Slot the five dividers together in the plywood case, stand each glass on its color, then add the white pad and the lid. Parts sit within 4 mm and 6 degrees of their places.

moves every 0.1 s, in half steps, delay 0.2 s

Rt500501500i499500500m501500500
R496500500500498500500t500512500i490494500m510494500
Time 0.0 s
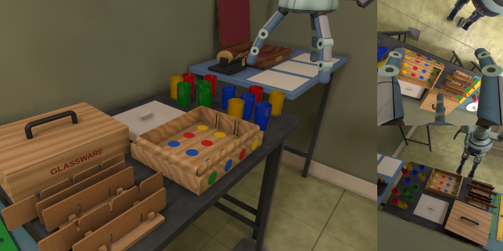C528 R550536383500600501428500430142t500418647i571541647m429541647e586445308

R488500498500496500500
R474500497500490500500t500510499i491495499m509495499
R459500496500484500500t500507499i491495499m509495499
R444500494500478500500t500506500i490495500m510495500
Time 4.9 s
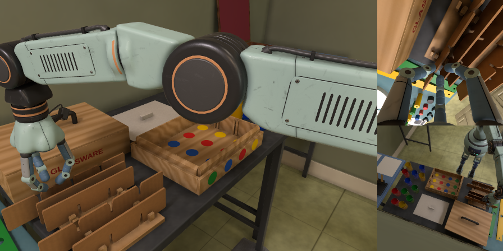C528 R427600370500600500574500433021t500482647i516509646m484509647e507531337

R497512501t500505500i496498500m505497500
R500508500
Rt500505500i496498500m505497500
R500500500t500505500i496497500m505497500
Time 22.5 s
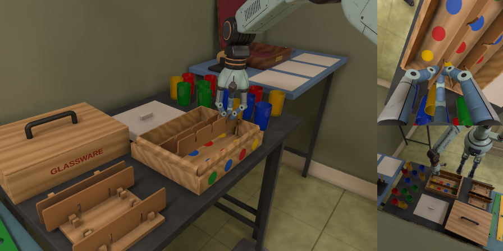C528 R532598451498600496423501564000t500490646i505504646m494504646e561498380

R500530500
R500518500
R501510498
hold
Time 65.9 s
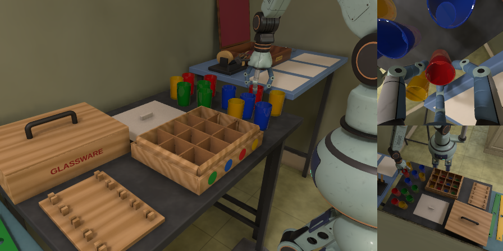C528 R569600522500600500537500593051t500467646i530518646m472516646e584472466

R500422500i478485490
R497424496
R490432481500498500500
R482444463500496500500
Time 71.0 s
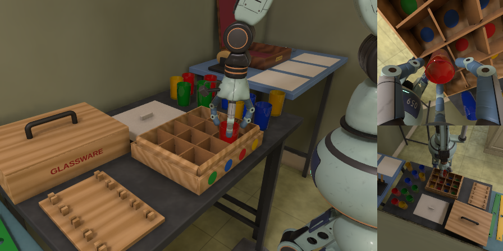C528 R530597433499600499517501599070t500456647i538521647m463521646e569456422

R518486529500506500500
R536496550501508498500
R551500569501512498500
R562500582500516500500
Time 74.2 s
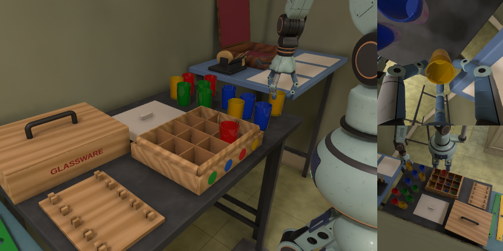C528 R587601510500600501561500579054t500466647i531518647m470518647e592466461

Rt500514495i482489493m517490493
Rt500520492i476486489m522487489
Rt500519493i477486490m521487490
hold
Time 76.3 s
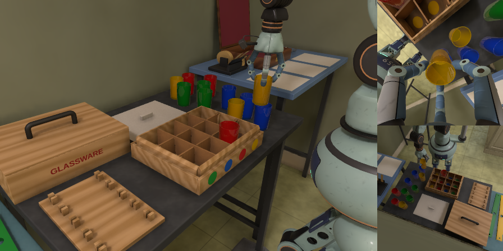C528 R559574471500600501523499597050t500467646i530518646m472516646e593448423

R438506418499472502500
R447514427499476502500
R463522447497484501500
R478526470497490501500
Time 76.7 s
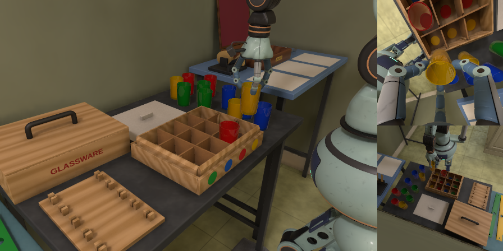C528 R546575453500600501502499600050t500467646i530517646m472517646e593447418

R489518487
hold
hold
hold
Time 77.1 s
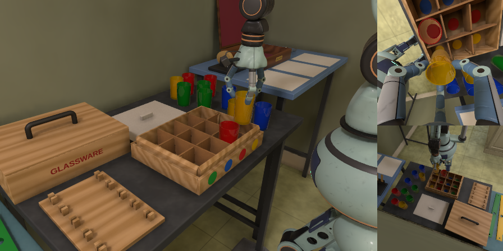C528 R542580447500600500496500600050t500467646i530517646m472517646e589449419

R501508498
R501518498
R501530498
R501540498
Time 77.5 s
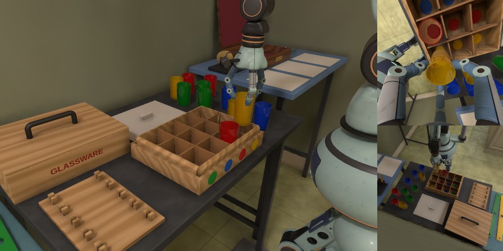C528 R542581447499600500496500600050t500467646i530517646m472517646e588449419

R500548500
R500552500
R500550500
R501542498
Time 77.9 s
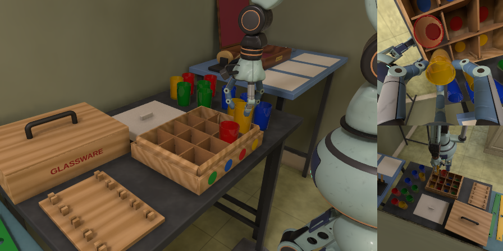C528 R542590447499600500496500600050t500467646i530517646m472517646e581452423

R500526500
R500514500
hold
hold
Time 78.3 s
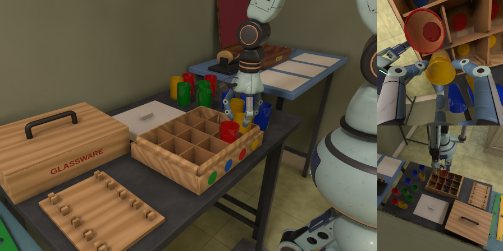C528 R542598447499600500496500600050t500467646i530517646m472517646e574456428

Ri478485490m520487491
hold
Rt500514496i483488494m515490494
Rt500505499i494496499m505497499
Rt500499500i501500500m499501500
Rt500497500i503501500m497502500
R500500500t500495500i504502500m496502500
Rt500490500i508504500m491505500
R500496500t500492500i506504500m493504500
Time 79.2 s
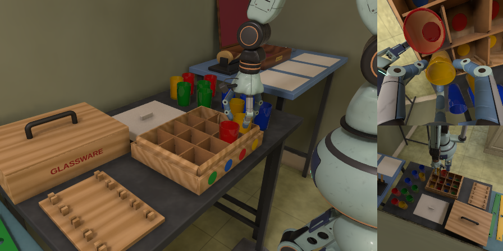C528 R542598447499600500496500600056t500464647i533519647m470518647e573456428

R500486500t500496500i503502500
R500476500
R502470501m499500500
R504472505m499500500
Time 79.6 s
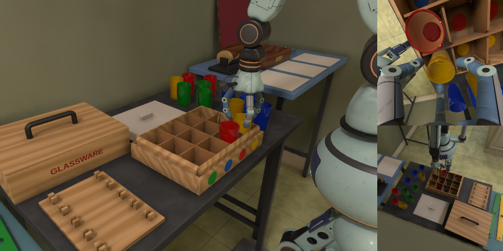C528 R542596447499600500496500600071t500456647i538522647m463522647e574455427

R513484518500504500500
R526494535500508500500
R541500557500510500500t500499500
R553500573500512500500
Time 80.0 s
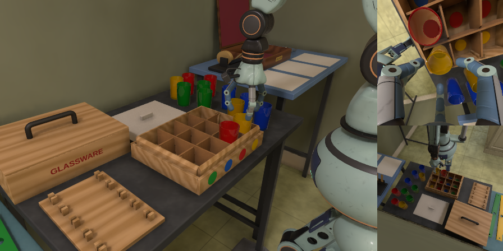C528 R544591450499600500498500600071t500457647i538522647m462522647e579453425

R559500579501514498500
R560500581501516498500
R558502578501516498500
R552506568501512498500
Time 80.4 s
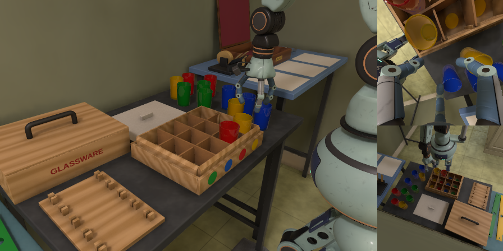C528 R556591465499600500507500600072t500456647i538522647m462522647e583453430

R538512551501508498500
R525518532501506498500
R510512515
R503506504
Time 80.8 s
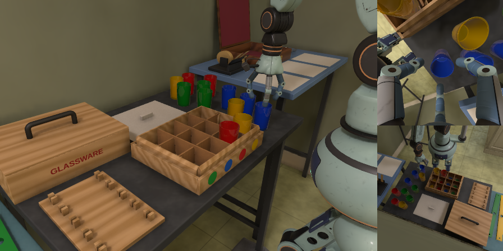C528 R565593478499600500516501599072t500456647i538522647m462522647e585455438

hold
hold
R500508500
R500518500
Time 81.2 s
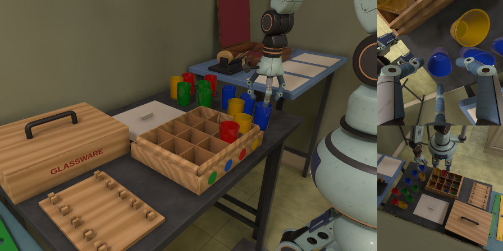C528 R566594479500600500517500599072t500456647i538522647m462522647e584456441

R500526500
R500526500t500506500i495497500m505497500
R500522500t500512500i489494500m510494500
R501516498t500512500i489494500m510494500
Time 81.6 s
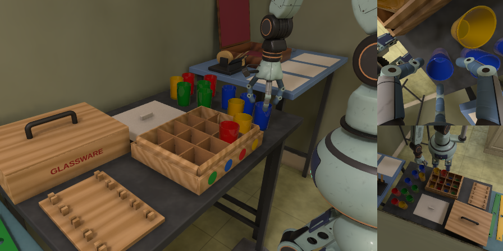C528 R566598479500600500517500599072t500456647i538522647m462522647e583457443

R500508500t500512500i489494500m510494500
R500502500t500501499i498499499m501499499
Rt500507497i491494496m510494496
Rt500514494i482489492m518489492
Rt500519493i477487490m523487490
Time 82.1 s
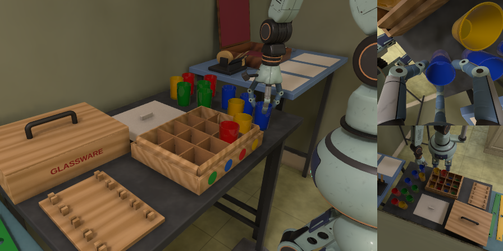C528 R566601479500600500516500599053t500466647i530518648m469518647e581459446

Rt500518494m522487491
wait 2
R500484500
R500466500
R498444499
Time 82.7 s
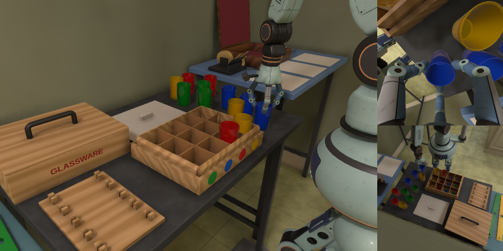C528 R566601479500600500516500599051t500467646i529517646m471517646e581459446

R494428494
R482420479500502500500
R468422459500506500500
R455430441500506500500
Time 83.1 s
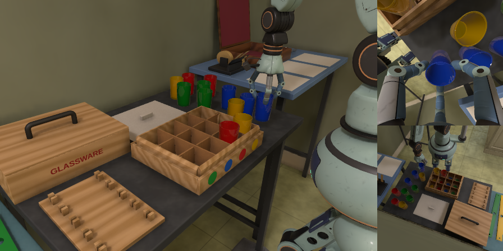C528 R566590479500600500516500599051t500467646i529517646m471517646e586454437

R445440430500506500500
R438460422500508500500
R432478416497510501500
R429492413497508501500
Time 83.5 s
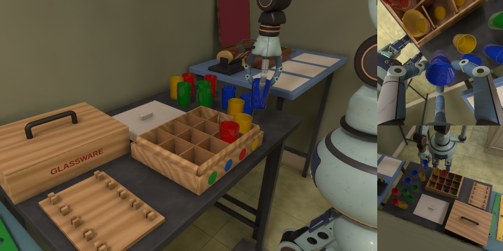C528 R557575467500600501521499598051t500467646i529517646m471517646e593448421

R429498413497508501500
R429502413499508502500
R429502413499510502500
R428500412497510501500
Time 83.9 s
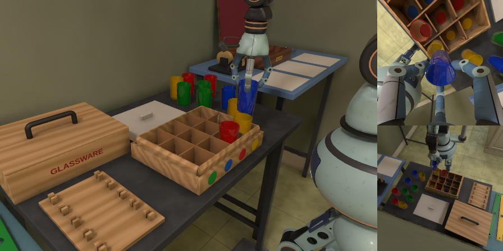C528 R544572451500600501526499597051t500467646i529517646m471517646e594447416

R429502413497508501500
R435502420497508501500
R445504430497508501500
R462516454
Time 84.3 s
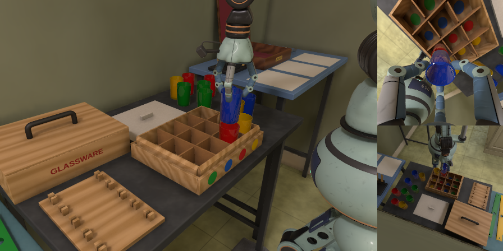C528 R527572430500600501533499594051t500467646i529517646m471517646e588448415

R479530472499502502500
R490536490
R497532498
R500520500
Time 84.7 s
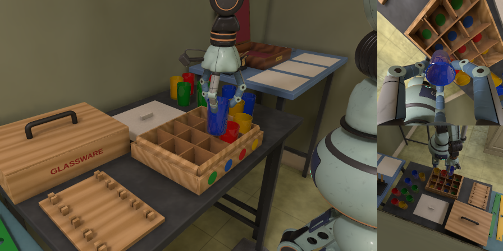C528 R518575419500600501537499593051t500467646i529517646m471517646e580451414

hold
hold
R502500501
R500502500
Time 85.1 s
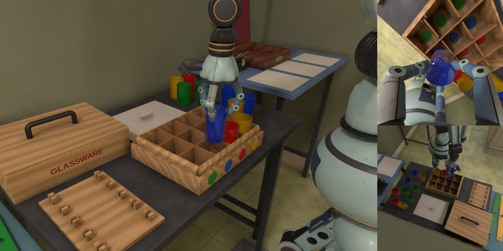C528 R518580418500600500537500593051t500467646i529517646m471517646e576452414

R499508497
R497516496
R499528497497500501500
R500538500
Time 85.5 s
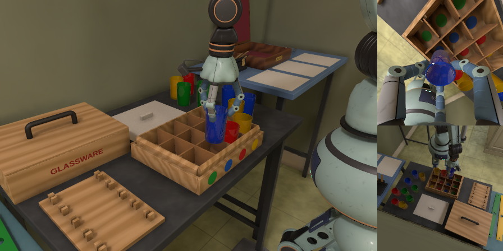C528 R518580418499600500537500593051t500467646i529517646m471517646e576452414

R500548500500500500500
R500554500
R500550500
R500542500
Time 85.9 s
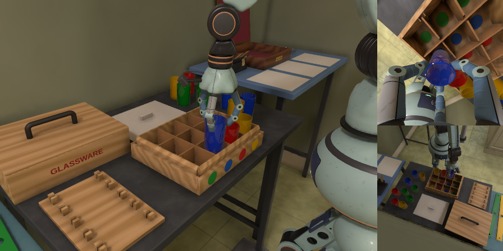C528 R518589418500600499537501593051t500467646i529517646m471517646e569455415

R500528500
R501514498
R500506500
hold
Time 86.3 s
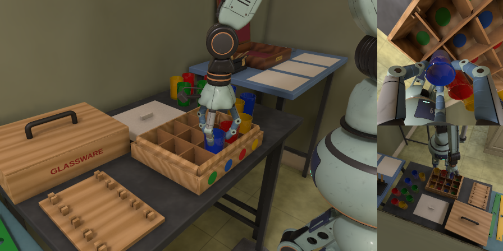C528 R518597418500600499537501593051t500467646i529517646m471517646e562460416

hold
Rt500509498i489494497m511493497
R500500500t500501500i500500501m501500500
Rt500498500i502501500m498501500
Rt500496500i503502500m497502500
R500500500t500491500i507504500m493504500
R500496500i507504500m493504500
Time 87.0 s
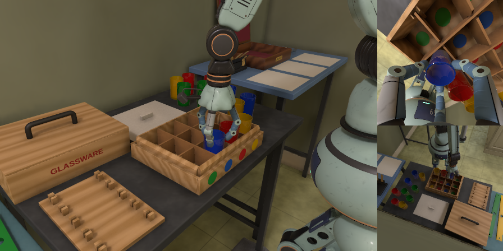C528 R518598418499600500537501593054t500465646i530518647m469518646e561460416

R500484500m496502500
R500474500
R501470503i501500500
R502472508t500499500m499500500
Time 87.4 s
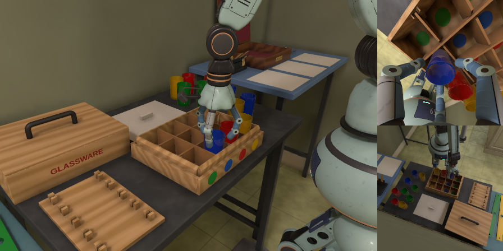C528 R518597418499600500537501593070t500457646i537522647m463522646e562459416

R501482530500498500500
R502494554500494500500
R504500580500492500500
R506500597500492500500
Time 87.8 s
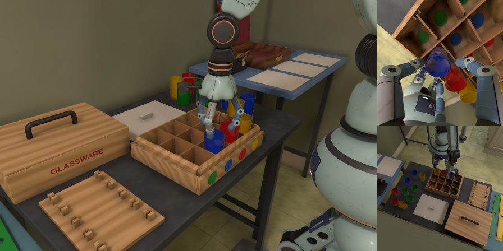C528 R518591421499600500536501593071t500456646i538522647m462522646e567457416

R506500604500492500500
R505500606503490499500
R504500608503490499500
R505500606502490501500
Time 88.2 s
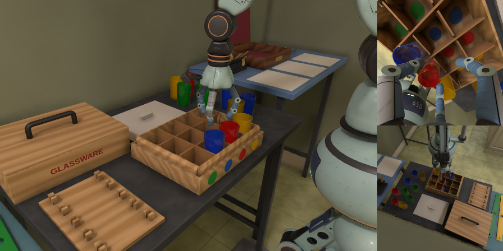C528 R519591440499600499531501595071t500456646i538522647m462522646e567458424

R505500606502490501500
R505500606503492499500
R505500606501492498500
R505500606500490500500
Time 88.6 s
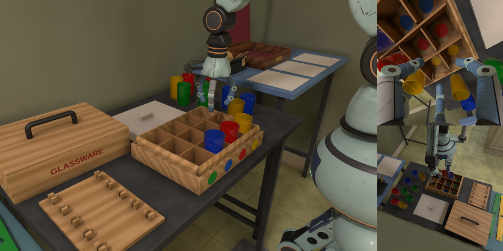C528 R520591464499600499523501597071t500456646i538522647m462522646e567461434

R505500606502490501500
R505500606503490499500
R505500606503490499500
R504502608502492501500
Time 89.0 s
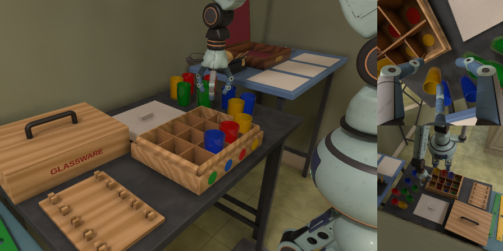C528 R522591487499600499516501599071t500456646i538522647m462522646e566467445

R505502606502492501500
R505500606503490499500
R507500607503490499500
R506500609502490501500
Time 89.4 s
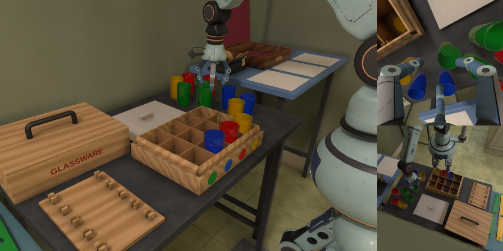C528 R523591507499600499511501599071t500456646i538522647m462522646e565475457

R504500608502490501500
R505500603502492501500
R505502601502492501500
R504504591502492501500
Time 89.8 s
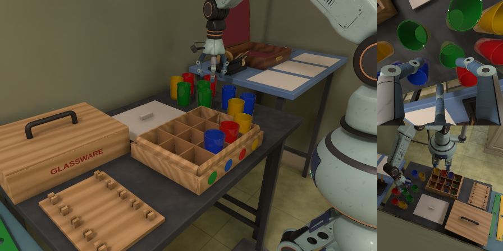C528 R524591533500600500502500600071t500456646i538522647m462522646e565487469

R503512568503494499500
R502518542503496499500
R499514518
R500504504
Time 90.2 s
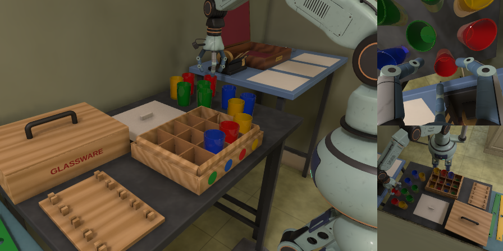C528 R525592552500600500497500600071t500456646i538522647m462522646e566503480

hold
hold
R499510502
R498520503
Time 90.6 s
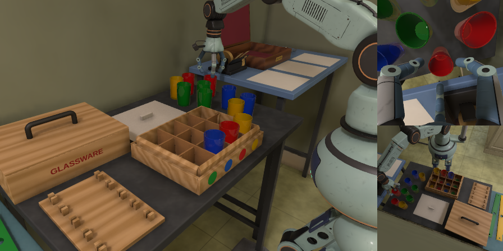C528 R525594555500600501496499600071t500456646i538522647m462522646e566506481

R498526503
R497526501t500506500i495497500m505497500
R498522499t500512500i490494500m510494500
R500514500t500512500i490494500m510494500
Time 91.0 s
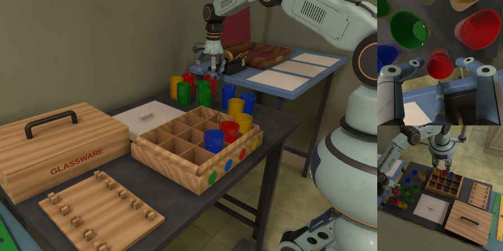C528 R525597555500600501496499600071t500456646i538522647m462522646e565508482

R500508500t500508500i489494500m510494500
Rt500501500i499499500m501500500
Rt500507498i491495497m509495497
Rt500514495i483490492m517490493
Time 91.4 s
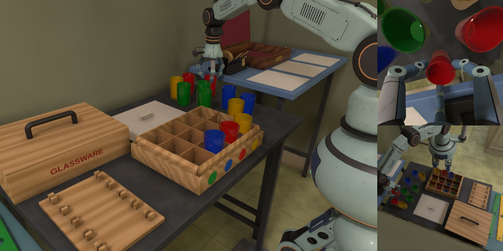C528 R525600555500600501496499600054t500466647i530517648m469517647e565510482

Rt500518493i477487490m523487490
hold
Rt500517494i479488491
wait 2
R500488500
R500470500
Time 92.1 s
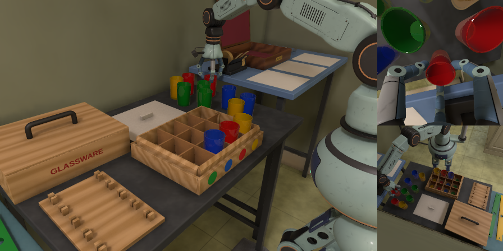C528 R525601555500600501496499600051t500467646i529517646m470517646e565510482

R502444501
R500428500
R500420500
R499422497
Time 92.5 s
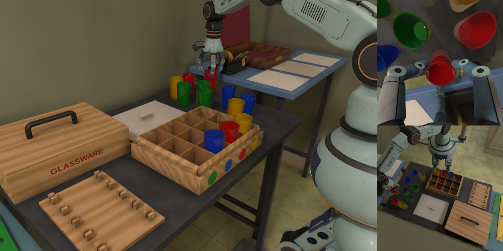C528 R525593555500600501496499600051t500467646i529517646m470517646e566507482

R500432484
R497444464
R495468435
R492488411
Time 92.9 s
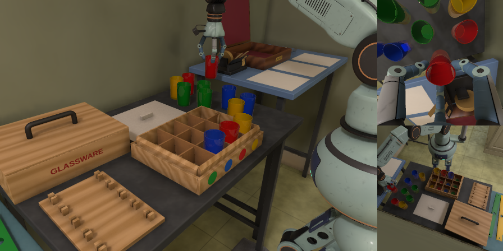C528 R525577553500600501496499600051t500467646i529517646m470517646e567499478

R493498398m521486491
R492498395
R490498394
R491498392497500501500
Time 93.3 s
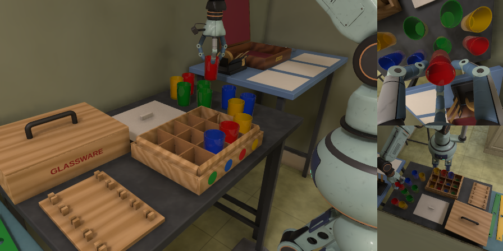C528 R523575533500600502496498600051t500467646i529517646m470517646e568482466

R491498392
R491498392
R492500395
R491500392
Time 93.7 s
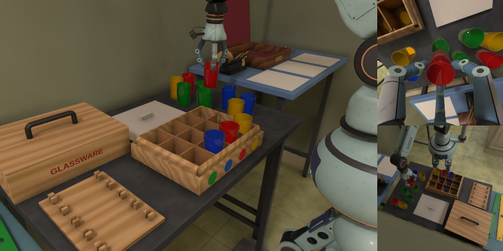C528 R521575510499600501496499600051t500467646i529517646m470517646e569469452

R491498392
R492498395
R492500395
R491500392
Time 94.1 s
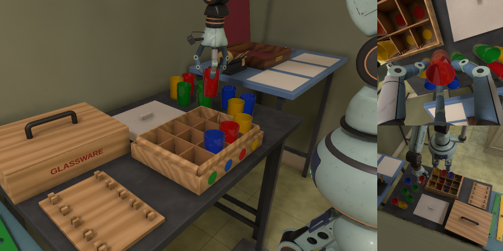C528 R519575487499600501496499600051t500467646i529517646m470517646e571461440

R491498392
R491500397
R491506401
R491512408
